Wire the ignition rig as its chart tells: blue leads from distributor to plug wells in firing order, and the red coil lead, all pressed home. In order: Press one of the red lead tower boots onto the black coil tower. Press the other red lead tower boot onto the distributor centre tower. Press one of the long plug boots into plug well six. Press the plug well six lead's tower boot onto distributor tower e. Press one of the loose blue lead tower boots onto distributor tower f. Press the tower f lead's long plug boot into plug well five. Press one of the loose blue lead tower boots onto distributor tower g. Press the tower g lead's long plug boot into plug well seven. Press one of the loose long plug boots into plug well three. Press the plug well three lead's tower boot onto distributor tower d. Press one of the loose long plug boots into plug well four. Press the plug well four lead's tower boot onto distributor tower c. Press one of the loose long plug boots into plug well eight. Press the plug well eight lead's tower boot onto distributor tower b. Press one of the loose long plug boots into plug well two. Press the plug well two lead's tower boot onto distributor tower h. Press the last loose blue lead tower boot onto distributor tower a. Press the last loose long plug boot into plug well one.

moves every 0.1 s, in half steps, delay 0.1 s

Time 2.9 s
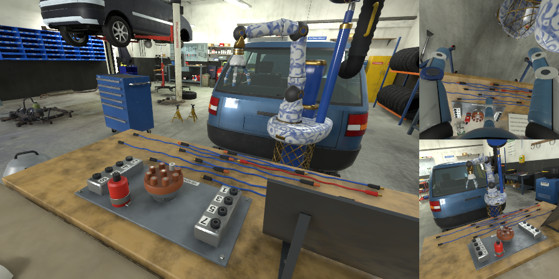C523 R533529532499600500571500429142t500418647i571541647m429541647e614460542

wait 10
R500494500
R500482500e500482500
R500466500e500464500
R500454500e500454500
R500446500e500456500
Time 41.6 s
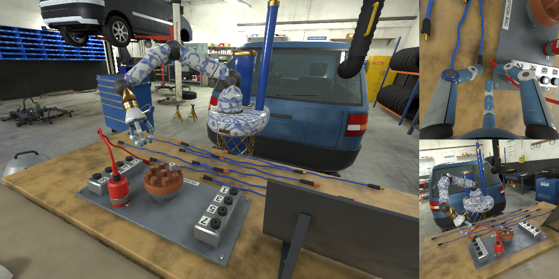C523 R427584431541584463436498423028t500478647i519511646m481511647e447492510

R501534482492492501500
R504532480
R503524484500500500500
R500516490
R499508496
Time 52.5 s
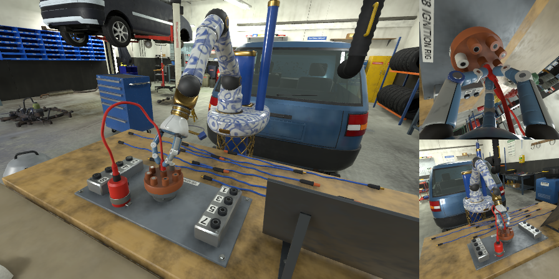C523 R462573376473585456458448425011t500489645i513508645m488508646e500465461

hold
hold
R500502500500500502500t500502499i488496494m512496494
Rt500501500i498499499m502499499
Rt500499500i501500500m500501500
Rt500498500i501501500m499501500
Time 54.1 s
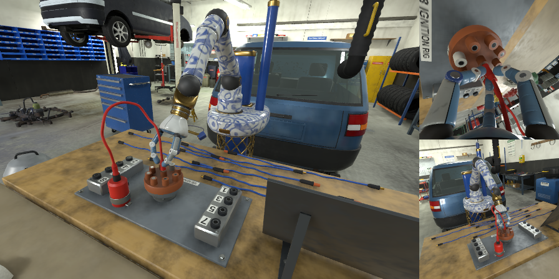C523 R462573375472585456459448425016t500485646i514509646m486509646e501466460

Rt500511495i486491492m515491492
Rt500521488i475485482m526484482
Rt500525485i472483477m529483477
Rm528485478
hold
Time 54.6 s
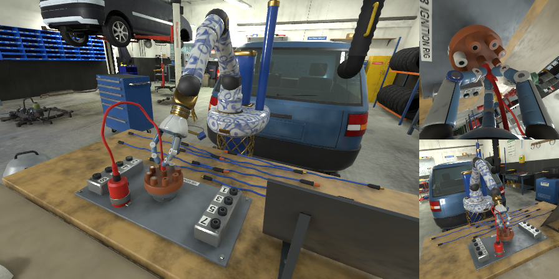C523 R462573375472585456459448425011t500487645i512507645m488506645e501466460

Rt500522486
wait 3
R498504498
R498510498500500498500
R498518498
R498524498
R498528498
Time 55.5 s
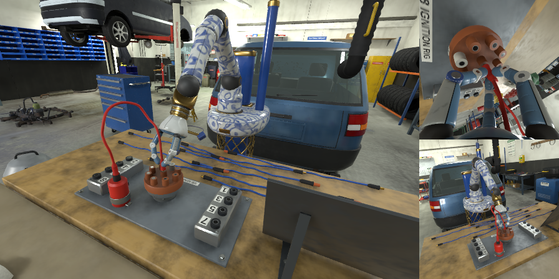C523 R462574375473585456458448426010t500489644i512508644m488507645e500466460

R499532496
hold
hold
R496520497t500515491i479486485m522486485
R498516498t500505497i492495496m508495496
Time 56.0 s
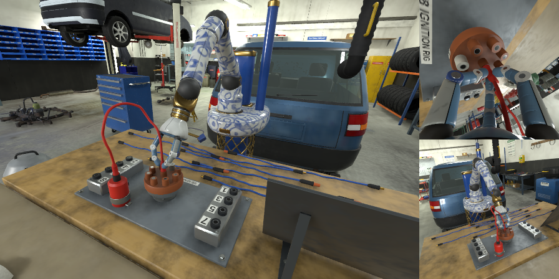C523 R462575375473585455459447426011t500489643i512509644m488508644e500467459

R498512498t500499500i500500501m500500501
R500506500t500499500i501500500m499500500
R500502500t500498501i501500500m499500500
R500498500t500497501i501500499m499500499
hold
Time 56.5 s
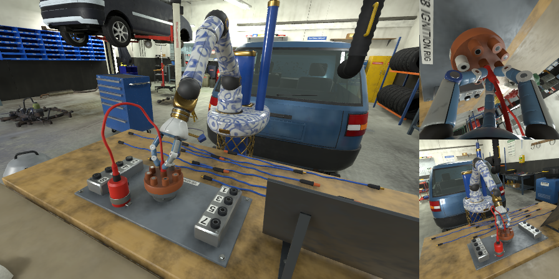C523 R462576376473586456458448425016t500487643i514511645m486509645e500467460

R500498500t500498500
R503496507
R508494514
R515486527
R522476538
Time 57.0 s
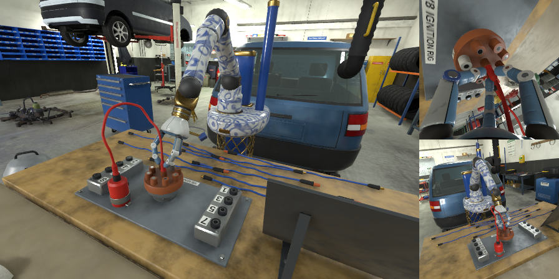C523 R464574378473586456458448425018t500486643i515511645m485510645e502464462

R528456548t500499501
R530440550t500496502i502500501m498501501
R527420552502500500500t500495503i503500502m497501502
R524406549t500495502i503500502m497501502
R522398545i502500501m498501501
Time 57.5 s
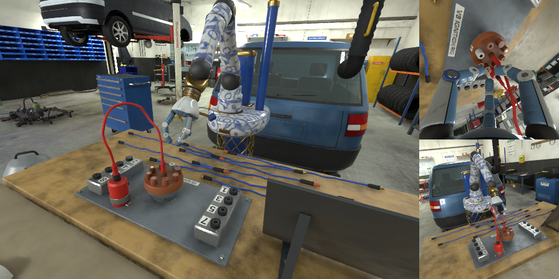C523 R471556391472585456459448425024t500481646i517511646m483510646e509450478

R521396540i502500500
R518402536t500499500m499500500
R515414531m499500500
R510440522
R506462511
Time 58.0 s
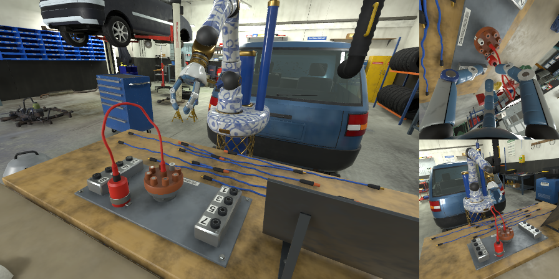C523 R475533400472585456459448425027t500479646i519511646m481511646e515442497

R501480504
hold
hold
hold
B502500500
B509501500
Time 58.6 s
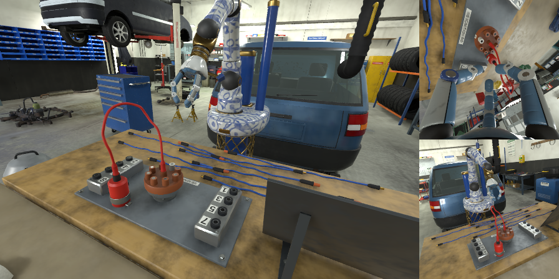C523 R475531400472586456459448425027t500479646i519511646m481511646e516442498

B519503500
B528505500
B534505500
B537505500
R500500500 B539506500
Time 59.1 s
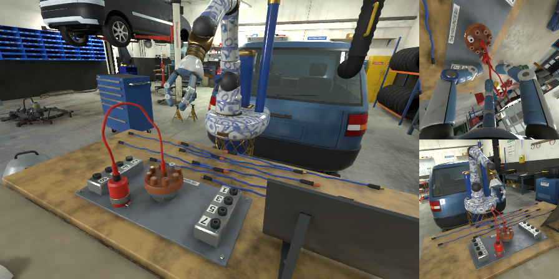C523 R471531386472586456459448425027t500479646i519511646m481511646e512442484

B538506500
B533505500
B526504500
B518503500
hold
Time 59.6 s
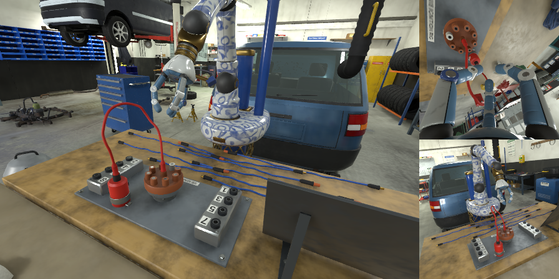C523 R467531370473586456459448425027t500479646i519511646m481511646e508442468

hold
hold
hold
hold
R500488500504496503500
